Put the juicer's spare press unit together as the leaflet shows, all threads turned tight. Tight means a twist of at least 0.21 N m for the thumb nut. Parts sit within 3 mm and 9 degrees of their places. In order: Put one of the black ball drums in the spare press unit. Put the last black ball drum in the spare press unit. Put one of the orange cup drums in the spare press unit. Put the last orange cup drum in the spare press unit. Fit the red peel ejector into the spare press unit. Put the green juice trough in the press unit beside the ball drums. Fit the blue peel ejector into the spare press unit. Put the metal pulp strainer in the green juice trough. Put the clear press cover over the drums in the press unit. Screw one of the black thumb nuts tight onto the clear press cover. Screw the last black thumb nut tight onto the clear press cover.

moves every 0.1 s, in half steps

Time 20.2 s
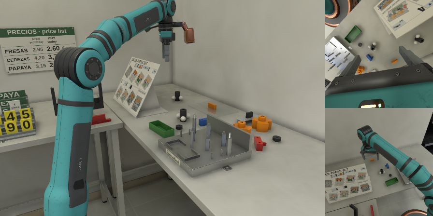C518 R501539547500600500491500600110

R498498498500500500460
R501508494500498498460
R507526487500496496460
R516554477501492492471
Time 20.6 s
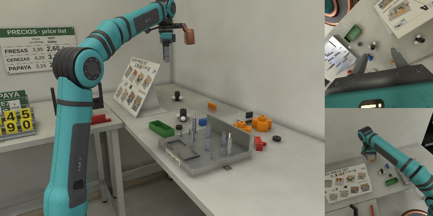C518 R502540546501600499490501600067

R525582468503486486500
R532600461504482480500
R536608458505478474500
R537610457506476473500
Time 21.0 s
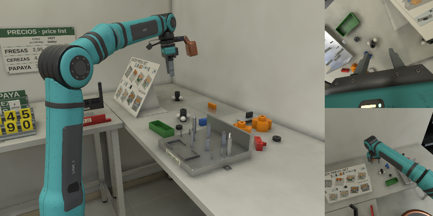C518 R507556541510600502481500598056

R536612460507474471500
R537612461508474473500
R537610462509474473500
R535604464509478478500
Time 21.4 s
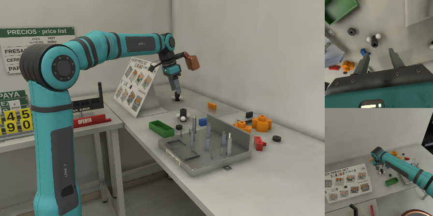C518 R513576534524597508467500594056

R531596470508482482500
R524576481
R516558491
R510534497501498498500
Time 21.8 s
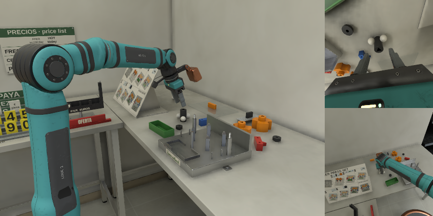C518 R518591531531594514459500591056

hold
hold
R499498497
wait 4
R497494497
hold
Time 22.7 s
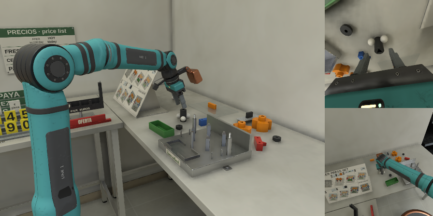C518 R519593531531594514459500591056

hold
R497496497
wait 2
R502510501
R507522503
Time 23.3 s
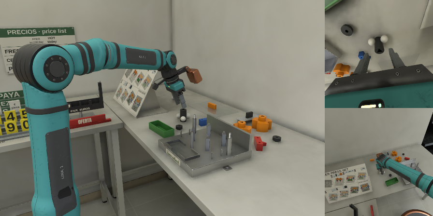C518 R519592531531594514459500591056

R513536505
R513538505
R511534505
R507524503
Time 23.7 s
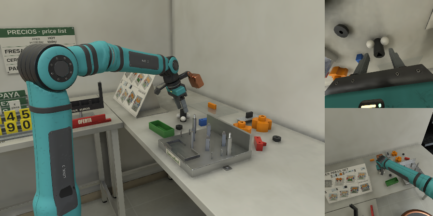C518 R521599532531594514459500591056

R504514502503500499500
hold
hold
R499496497500500500460
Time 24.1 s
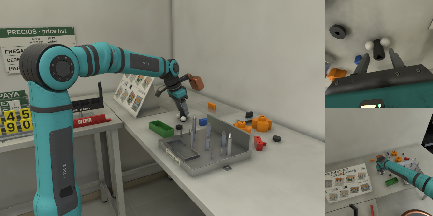C518 R522601532531594515459500591056

R498496499500500500460
R498496499500500500460
R496496498500500500465
hold
hold
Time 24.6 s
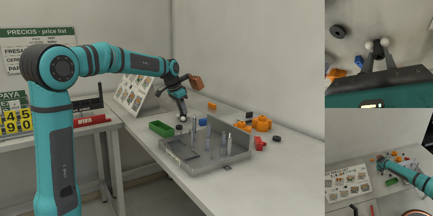C518 R522601532531594514459500591031

hold
hold
R499474497
R500448496
R501410483
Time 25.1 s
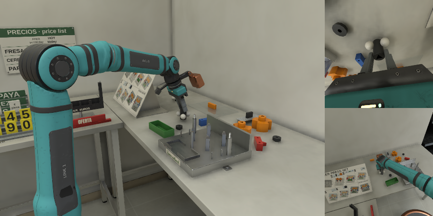C518 R522597532531594514459500591031

R503388467
R508382434
R512392403
R517412377501498498500
